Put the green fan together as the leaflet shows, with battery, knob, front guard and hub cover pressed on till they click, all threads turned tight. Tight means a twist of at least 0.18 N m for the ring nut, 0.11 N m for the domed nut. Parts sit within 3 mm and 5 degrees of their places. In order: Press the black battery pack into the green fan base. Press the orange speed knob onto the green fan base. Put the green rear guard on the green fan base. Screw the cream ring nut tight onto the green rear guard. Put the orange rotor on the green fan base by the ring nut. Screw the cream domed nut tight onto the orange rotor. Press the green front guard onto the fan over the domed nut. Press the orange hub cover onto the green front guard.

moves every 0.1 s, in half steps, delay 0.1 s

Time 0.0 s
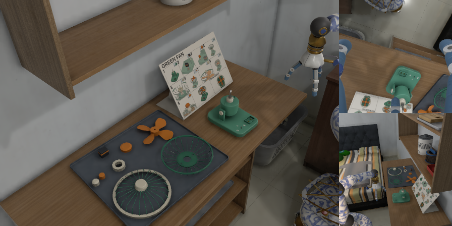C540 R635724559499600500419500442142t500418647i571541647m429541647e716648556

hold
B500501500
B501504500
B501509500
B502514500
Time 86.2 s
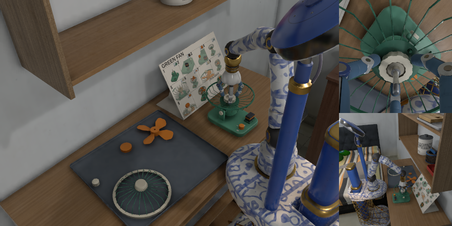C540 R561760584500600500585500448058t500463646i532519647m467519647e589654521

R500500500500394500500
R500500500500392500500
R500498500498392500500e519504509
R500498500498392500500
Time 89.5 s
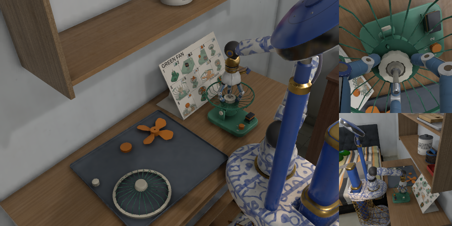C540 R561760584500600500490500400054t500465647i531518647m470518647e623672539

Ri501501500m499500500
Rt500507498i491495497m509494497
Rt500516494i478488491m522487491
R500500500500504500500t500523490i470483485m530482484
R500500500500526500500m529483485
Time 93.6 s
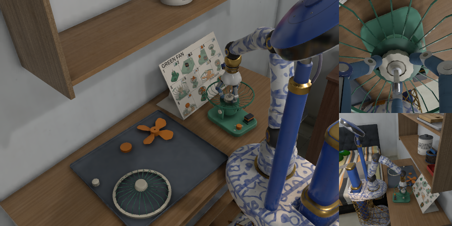C540 R561761584500600501598500478049t500468646i532514646m476518646e589655521

hold
hold
hold
Ri464493485m522476486
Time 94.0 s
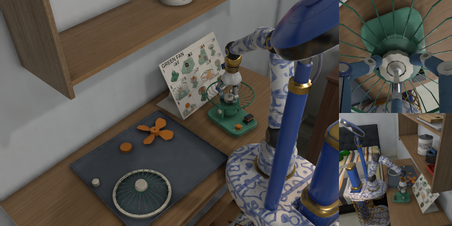C540 R561761584500600501597500478048t500468646i531515646m475518646e589655521

hold
hold
hold
hold
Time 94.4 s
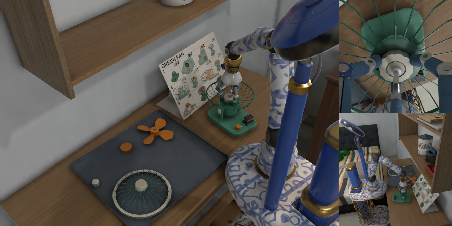C540 R561761584500600500597500478048t500468646i529516646m474517646e589655521

hold
hold
hold
Rt501521491i466493485m525478484
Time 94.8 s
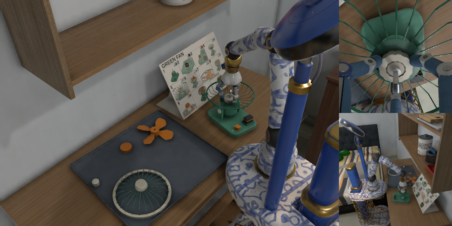C540 R561761584500600500597500478048t500468646i529517646m473516646e589655521

R500496498500504500500
hold
hold
hold
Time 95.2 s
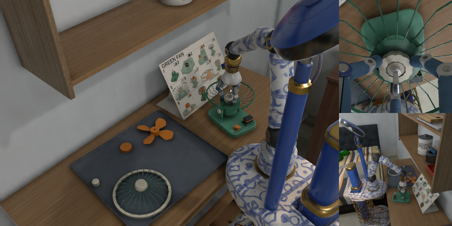C540 R561761584500600500597500477048t500468646i528517646m472516646e589655521

Rt501521492i468491486
hold
Rt501521492m527480485
hold
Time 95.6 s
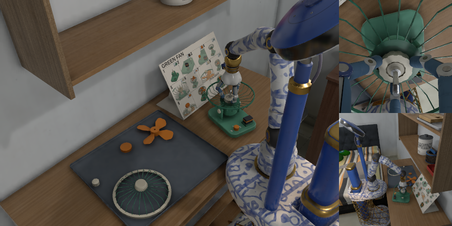C540 R561761584500600500597500477048t500468646i527518646m471515646e589655521

hold
hold
Rt501516495i477490491m522485490
R500494498t500505499i492497498m508495498
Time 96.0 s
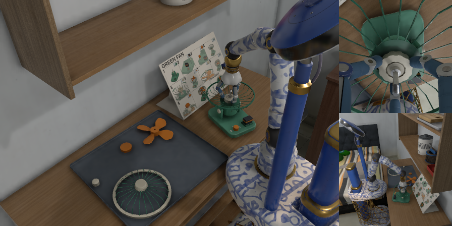C540 R561761584500600500597500477048t500468646i527518646m471515646e589655521

Rt500499500i501500500m500501500
R498492498t500499500i501501500m499501500
R500482500t500499500i501501500m499501500e508498495
R500466500t500498500i501501500m498500500
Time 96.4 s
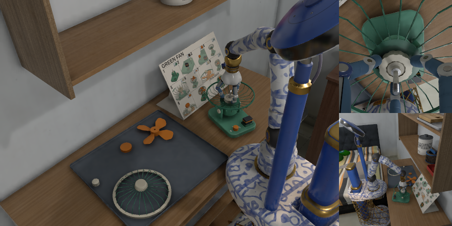C540 R561760584500600500597500476052t500467646i529519646m470517647e589654521

R496444498t500494500i505502500m495503500
R484428495t500493500i506502500m494504500
R451432486498496500500
R416450477498494500500
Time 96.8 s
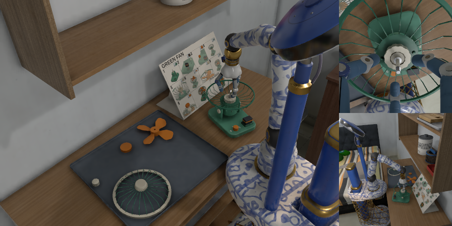C540 R560749584500600501597500476060t500462646i532520646m466519647e590652516

R389474467500490500500m499501500
R375496462500488500500i501500501
R368512460500488500500
R367524463500488500500
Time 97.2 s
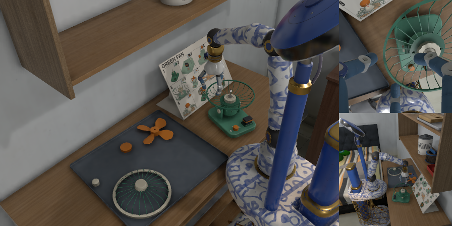C540 R537742577500600500598500483066t500459646i535521646m464521647e584653516

R369532462500488500500e443532545
R371540462500488502500e437538545
R375548464500490502500t500499501e429544540
R377554464500490502500
